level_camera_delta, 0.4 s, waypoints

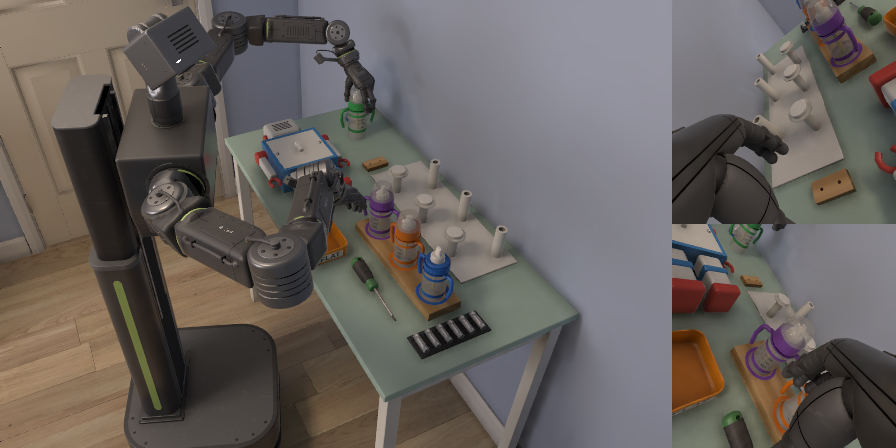R 13 943 1066, 0 100 0, 57 0 82, 80, tips 13 -7 104, 18 85 106, 3 86 105, -10 86 102, -23 85 87. L 66 960 1567, 0 100 0, -68 0 73, 74, tips 13 4 105, 20 -83 106, 5 -83 105, -8 -34 55, -18 -33 50. Base. Camera 1147, 0 67 74, 100 0 0

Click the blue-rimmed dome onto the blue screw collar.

R500500500500500500499t500500500i500500500m500501500r500500500l500500500 L501458539500476500501t500500500i500500500m500500500r500500500l500500500
